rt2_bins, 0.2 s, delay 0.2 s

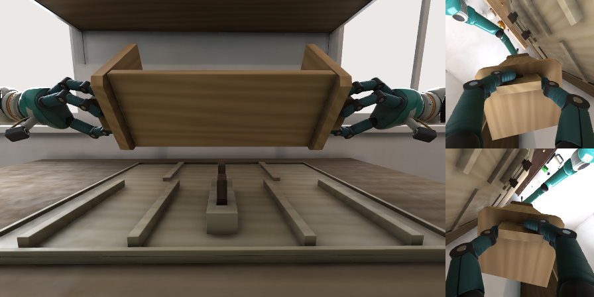R 559 -230 149, -7 99 -9, -70 2 72, 50, tips 0 -39 145, 12 15 142, -12 41 146. L 557 233 150, -7 -99 -10, 69 2 -72, 50, tips 0 40 145, 12 -15 143, -12 -41 147. Base. Head 0 8. Camera 185 0 136, 99 0 -14, 0 -100 0

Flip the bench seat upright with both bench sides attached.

0 128 128 135 129 166 120 183 128 128 128 128 128 128 128 128 128 128 128 135 126 164 136 184 128 128 128 128 128 128 128 128 128 128 128 128 128 128
